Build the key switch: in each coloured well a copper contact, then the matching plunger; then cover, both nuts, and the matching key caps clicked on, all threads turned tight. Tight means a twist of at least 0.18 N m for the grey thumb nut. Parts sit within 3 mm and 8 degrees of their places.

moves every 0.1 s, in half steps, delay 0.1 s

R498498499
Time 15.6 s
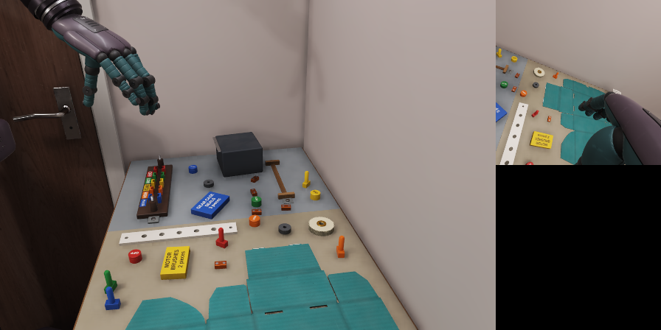C527 R449542399500600500596500473096t515488623i521606624m504606625r487607622l472604602e343451413

Rm500498500
Ri498500500m500481499r500489501l500498501
Ri496500500m500456485r500458494l502476507
Ri495500500m502446462r502437467l506446496
Rm502460457r503451448l507440468
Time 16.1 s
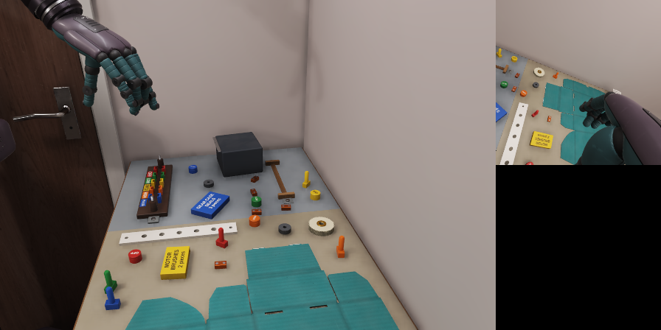C527 R449542399500600500596500473085t515488623i518605624m504571617r487575620l473588608e343451413

Ri498500500m502483470l505463455
Rl501490466
Rm500499494l500500486
Rm500500495r500500495l500501494
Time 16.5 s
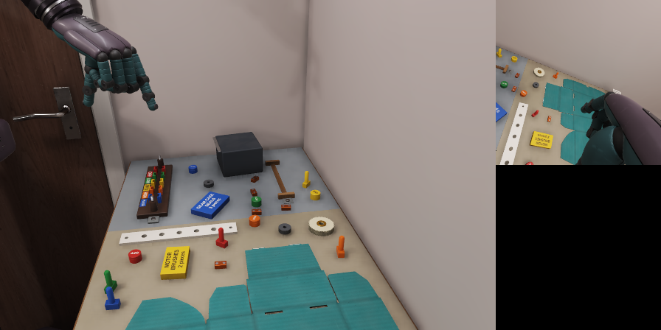C527 R449542399500600500596500473071t515488623i515605624m506543578r490540571l478538564e343451413

B502498501
B508492502
B516483504
B524475506
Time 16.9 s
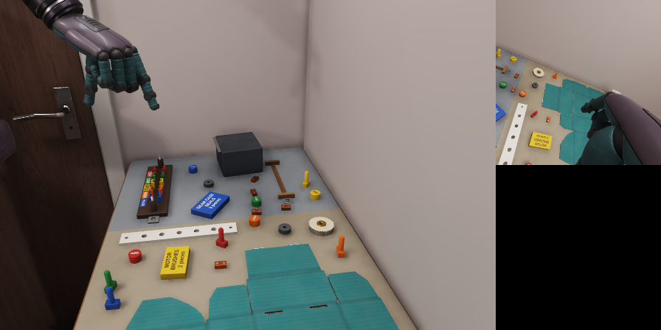C527 R450542399500600500596500474072t515488623i515606624m506543574r490540566l479539560e344451411

B531468508
B537463509
B541459510
B543456511
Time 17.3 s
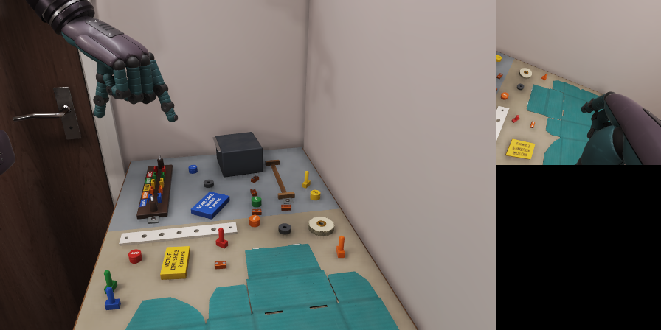C527 R459542385500600500597500476072t515488623i515606624m506543574r490540566l479539560e353451395

B545454512
B545454512
R498500499 B544456511
B541458510
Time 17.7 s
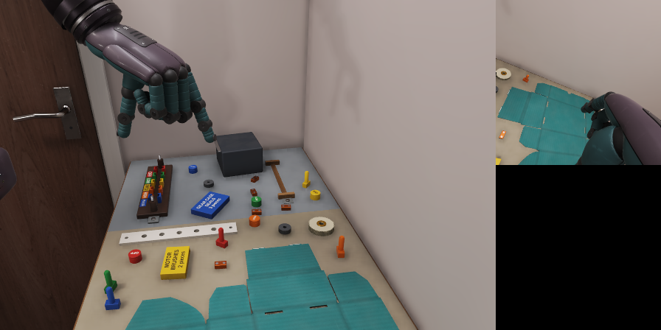C527 R476542362500600500598500480072t515488623i515606624m506543574r490540566l479539560e368451372

B537462509
B531468508
B525475506
B518482505
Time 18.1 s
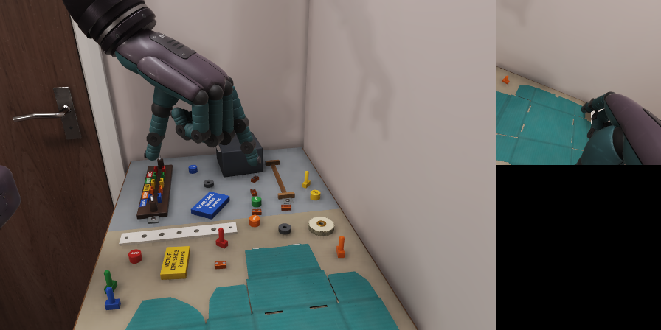C527 R489543347500600500598500482072t515488623i515606624m506543574r490540566l479539560e380451352

B510489503
hold
hold
hold
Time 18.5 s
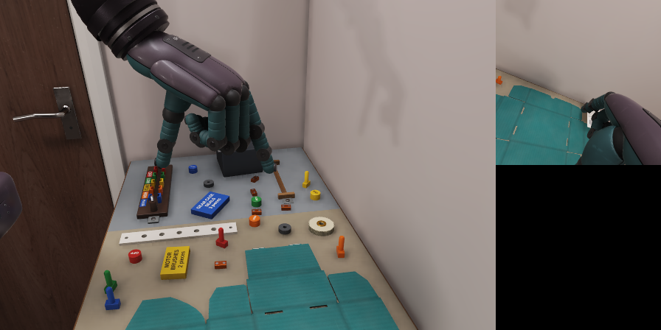C527 R492542343500600500599500483072t515488623i515606624m506543574r490540566l479539560e384451346

hold
hold
hold
hold
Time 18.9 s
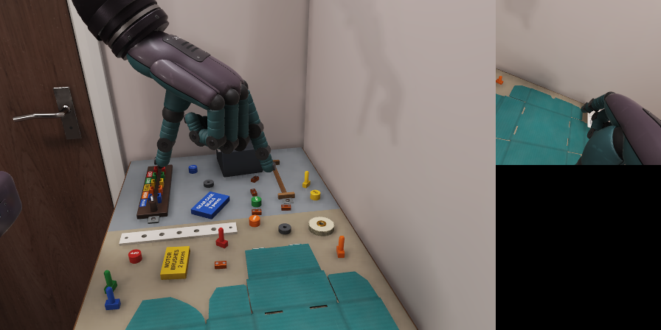C527 R492543344500600500599500483072t515488623i515606624m506543574r490540566l479539560e385451346

hold
R509496518500494500500t500509502i500492502
R521492539500486500500t500512501i500489501
R539488570500478500500t500513501i500487501
R549484597500470500500t500511500i500489500
